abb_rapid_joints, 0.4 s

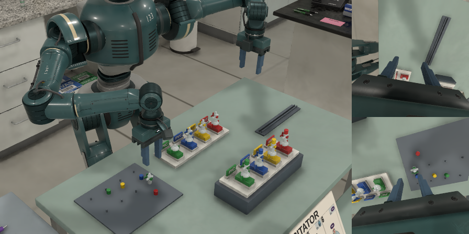R joints 78 39 -77 99 -98 97 47, 473 -166 95, 0 0 -100, 19 -98 0, 39. L joints 125 81 -112 124 -78 98 -36, 340 344 187, 0 -1 -100, 98 19 0, 60. Torso joints 422. Base. Camera 1382 -754 946, -67 50 -55, 59 81 1
T_ROB_R: MoveAbsJ [78.4,39.1,-77.1,98.6,-97.9,96.6,47.1], vmax, fine, tool0;
T_ROB_R: g_MoveTo 38.8;
T_ROB_L: MoveAbsJ [125.2,81.3,-111.5,124.2,-78.0,97.6,-36.3], vmax, fine, tool0;
T_ROB_L: g_MoveTo 60.4;
Set_torso [421.6];
Set_base [0.0,0.0,0.0];

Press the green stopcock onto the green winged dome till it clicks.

T_ROB_R: MoveAbsJ [76.1,40.6,-78.1,97.4,-100.0,93.9,44.4], vmax, fine, tool0;
Set_base [-0.2,0.1,0.0];
